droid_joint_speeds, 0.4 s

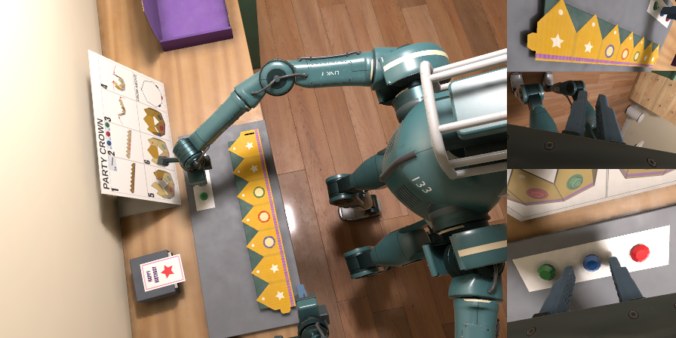R joints 89 14 -122 44 -67 67 -154, 615 -187 36, 0 -1 -100, 0 -100 1, 46. L joints 106 71 -120 111 -51 53 -159, 404 215 155, 0 -65 -76, 0 -76 65, 14. Torso joints 395. Base. Camera 474 257 1379, -1 -30 -95, -98 20 -5

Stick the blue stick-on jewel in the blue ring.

[-0.03, -0.02, 0.00, -0.04, 0.00, -0.02, -0.01, 0.58, 0.00, 0.00, 0.00, 0.00, 0.00, 0.00, 0.00, 0.88, 0.000, 0.000, 0.000, 0.000]
